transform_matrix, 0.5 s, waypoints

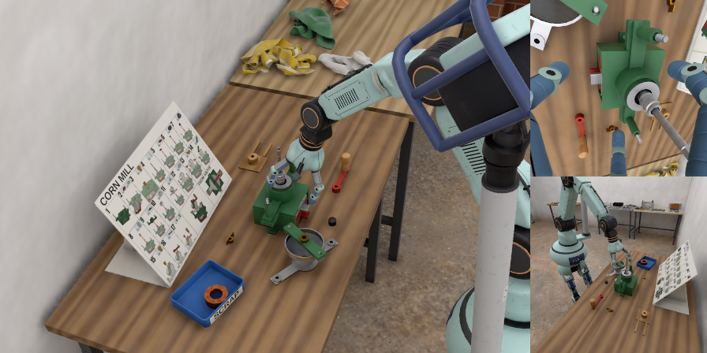R 536 78 965, 25 11 -96, 97 -5 25, 115, tips 0 -65 146, 57 32 147, -57 33 147. Base. Camera -318 901 2075, 56 -48 -67, -68 -73 -6
matrix: 0.023 0.967 0.253 0.536 0.992 -0.052 0.112 0.078 0.121 0.248 -0.961 0.965; gripper: 0.115; thumb: 0.000 -0.065 0.146; index: 0.057 0.032 0.147; middle: -0.057 0.033 0.147
base: 0.000 0.000 0.000

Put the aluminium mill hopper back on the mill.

matrix: 0.653 0.743 0.147 0.495 0.743 -0.666 0.065 0.106 0.146 0.067 -0.987 0.953; gripper: 0.114; index: 0.056 0.032 0.147; middle: -0.056 0.033 0.147
